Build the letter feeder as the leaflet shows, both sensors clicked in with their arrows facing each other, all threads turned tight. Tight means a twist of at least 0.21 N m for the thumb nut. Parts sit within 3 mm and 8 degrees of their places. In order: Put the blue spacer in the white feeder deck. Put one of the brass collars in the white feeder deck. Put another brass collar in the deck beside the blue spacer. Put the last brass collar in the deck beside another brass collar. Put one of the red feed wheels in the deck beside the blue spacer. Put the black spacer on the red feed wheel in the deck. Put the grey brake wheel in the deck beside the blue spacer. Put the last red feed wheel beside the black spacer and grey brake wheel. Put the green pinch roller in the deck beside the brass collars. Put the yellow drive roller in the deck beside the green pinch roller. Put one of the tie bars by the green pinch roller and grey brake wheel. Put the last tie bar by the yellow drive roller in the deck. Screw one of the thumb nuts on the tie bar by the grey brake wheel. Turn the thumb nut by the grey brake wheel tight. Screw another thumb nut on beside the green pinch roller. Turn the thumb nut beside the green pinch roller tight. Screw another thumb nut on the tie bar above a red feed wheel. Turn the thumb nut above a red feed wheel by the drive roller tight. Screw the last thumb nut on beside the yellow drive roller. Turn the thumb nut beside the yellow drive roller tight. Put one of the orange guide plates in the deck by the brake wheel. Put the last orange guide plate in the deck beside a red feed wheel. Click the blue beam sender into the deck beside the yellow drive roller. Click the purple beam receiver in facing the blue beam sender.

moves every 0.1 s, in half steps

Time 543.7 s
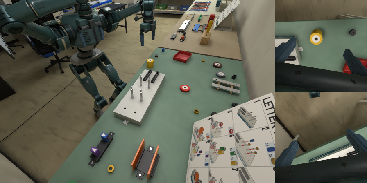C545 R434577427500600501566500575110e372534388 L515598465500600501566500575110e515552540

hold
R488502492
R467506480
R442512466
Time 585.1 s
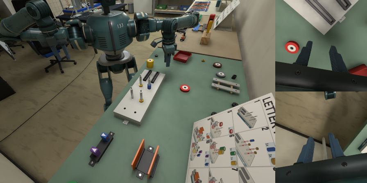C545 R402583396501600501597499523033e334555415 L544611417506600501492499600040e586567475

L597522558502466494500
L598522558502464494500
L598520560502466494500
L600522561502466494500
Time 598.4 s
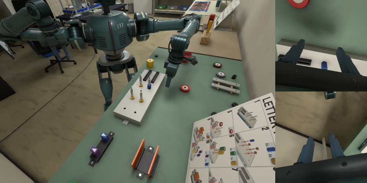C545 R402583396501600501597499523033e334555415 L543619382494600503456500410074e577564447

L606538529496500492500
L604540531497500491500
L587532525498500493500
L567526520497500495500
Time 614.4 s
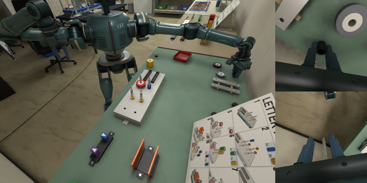C545 R402583396501600501597499523033e335555415 L654634412521598502494499600021e582577457

L452462492500506500500
L439470494499506502500
L423470491499508502500
L404472485499510502500
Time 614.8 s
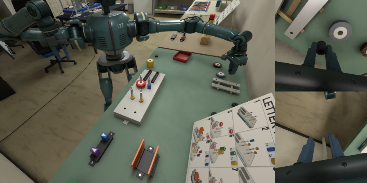C545 R402583396501600501597499523033e335555415 L641627410521598501498499600021e586573471

L392474483500510500500
L387478483500510500500
L387480483501510503500
L386480483501512503500
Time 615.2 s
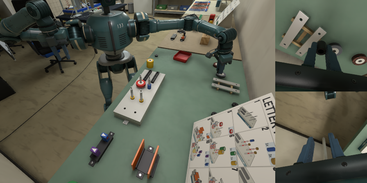C545 R402583396501600501597499523033e335555415 L618622407522598499506500600021e586573480

L386480483501512503500
L386482483499510502500
L386482483499510502500
L386482483501512503500e498486476
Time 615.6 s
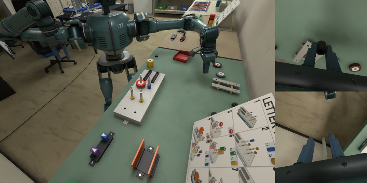C545 R402583396501600501597499523033e335555415 L595618403521598497514500599021e586572480

L388482481501512503500e498482470
L386480481499512502500
L386482483500512500500
L386482483502512501500
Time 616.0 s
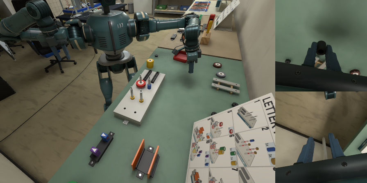C545 R402583396501600501597499523033e334555415 L571614399521598495522500597021e586569472

L387482483502510501500
L387480483499510502500e482476435
L387480483499510502500e478472434
L389480484499512502500e470474427
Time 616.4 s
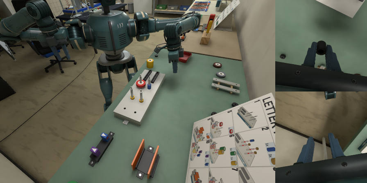C545 R402583396501600501597499523033e335555415 L547610396520598494530500596021e582564458

L387482483502512501500e462472420
L387482483502512501500
L387480483499510502500
L387480483499510502500
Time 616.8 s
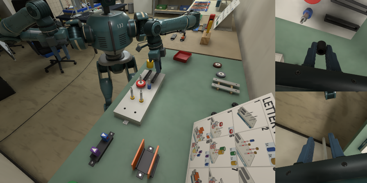C545 R402583396501600501597499523033e335555415 L523606392520598493537499593021e573559441

L402484484499510502500
L418486487500510500500
L442490491
L461494495499504502500e474488478
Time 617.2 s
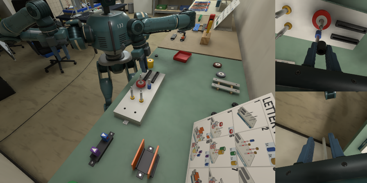C545 R402583396501600501597499523033e335555415 L506603390519598492543499590021e562555429

L478496497e486490491
hold
hold
hold
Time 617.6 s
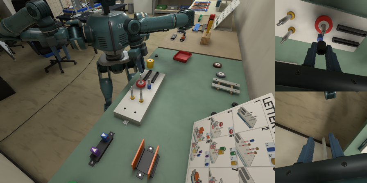C545 R402583396501600501597499523033e335555415 L503602389518598491544500590021e560554428

L492512504
L486524510499500497500
L489526509
L495520503
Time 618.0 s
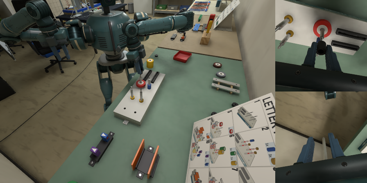C545 R402583396501600501597499523033e335555415 L501607391520598491544500590021e559555426

L498518499
L500520500
L500520500
L501520498
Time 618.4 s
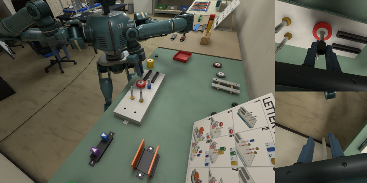C545 R402583396501600501597499523033e335555415 L501611391519598491544500590021e559557426

L500518500
L500514500
L500510500
L500510500
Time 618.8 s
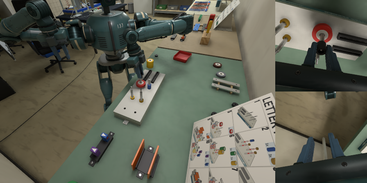C545 R402583396501600501597499523033e335555415 L501613391519598491544500590021e559558425

hold
hold
hold
L503514499
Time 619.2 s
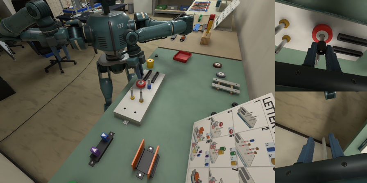C545 R402583396501600501597499523033e335555415 L501614391519598491544500590021e559559425

L501530498499500502500
L501538498
L501536498
L503526499
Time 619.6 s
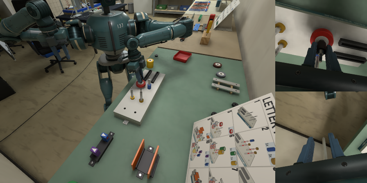C545 R402583396501600501597499523033e335555415 L501621391518598491544500590021e560562425

L503516499
L503508499
L501506498
hold
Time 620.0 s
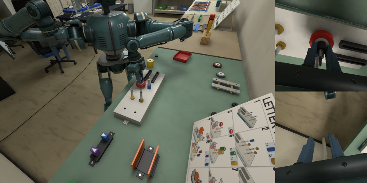C545 R402583396501600501597499523033e335555415 L501623391518598491544500590021e560564425

hold
hold
L503500499500500500510
hold
hold
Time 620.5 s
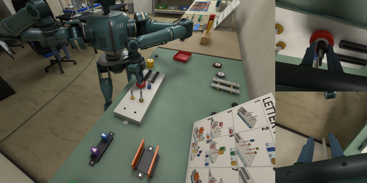C545 R402583396501600501597499523033e335555415 L501623390518598491544500590030e560564425

hold
hold
hold
L500474500501500498540
L499444502501500498540
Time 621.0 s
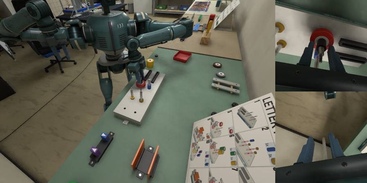C545 R402583396501600501597499523033e335555415 L501620390519598491544500590037e560563425

L497414501500500500540
L506402502502498501533e497450514
L539418509502492501500e522460535
L576452517501486503500
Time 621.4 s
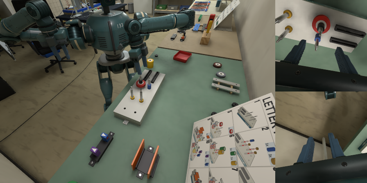C545 R402583396501600501597499523033e335555415 L506602392519598492540499592073e561554429

L602486524503484505500
L608508524503482505500
L610520524503482503500
L610524524501482503500
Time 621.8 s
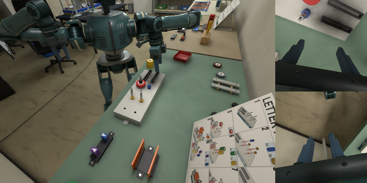C545 R402583396501600501597499523033e334555415 L526603396516599496530499595074e575559445

L609526526501482504500
L610524524501482504500e538528589
L612524525503482503500e529526584
L610524524501482503500e522526579
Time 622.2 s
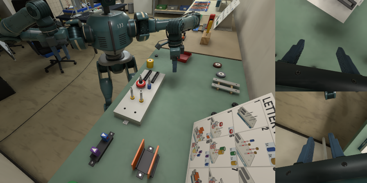C545 R402583396501600501597499523033e334555415 L552609402513599499516499599074e584565464

L610526524501482504500e516526573
L608524524501482504500e510520565
L611524522501482504500
L611524522501482504500
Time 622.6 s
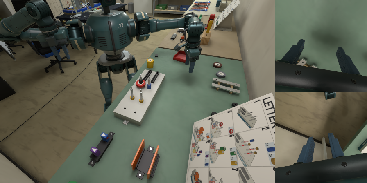C545 R402583396501600501597499523033e334555415 L572614407509600500504499600074e586570478

L610524524499482504500
L610524524499482504500
L608524524499482504500
L611526522501482503500
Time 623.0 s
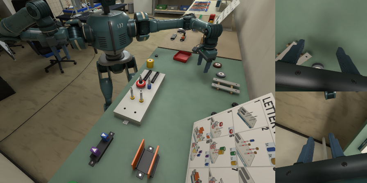C545 R402583396501600501597499523033e334555415 L598619412505600501489499599074e586573486

L611524522499482502500
L609524522499482504500
L611524522499482504500
L605524521499482504500
